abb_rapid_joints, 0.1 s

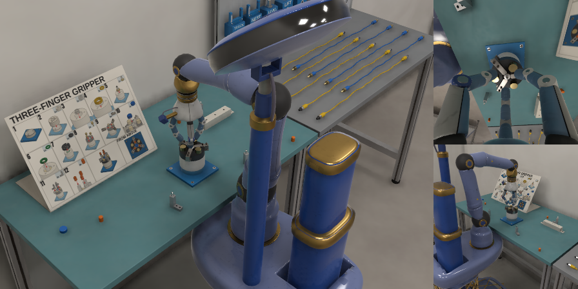R joints 24 -17 21 121 6 76 31, 324 9 135, 0 -1 -100, 81 -59 1, 35, tips 0 -26 146, 22 13 147, -22 13 146. Torso joints 389. Base. Camera -679 967 1170, 54 -58 -61, -73 -68 1
MoveAbsJ [24.2,-17.5,21.0,120.8,5.6,75.7,30.5], vmax, fine, tool0;
g_MoveTo 35.5;
Set_thumb [0.0,-25.6,146.2];
Set_index [22.3,13.0,146.8];
Set_middle [-22.5,12.7,146.4];
Set_torso [389.4];
Set_base [0.0,0.0,0.0];

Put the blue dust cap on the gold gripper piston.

MoveAbsJ [21.6,-14.7,29.4,118.6,7.4,74.4,44.0], vmax, fine, tool0;
g_MoveTo 35.6;
Set_thumb [0.0,-25.1,146.2];
Set_index [22.1,13.0,146.7];
Set_middle [-22.2,12.7,146.3];
Set_base [0.1,0.0,0.0];
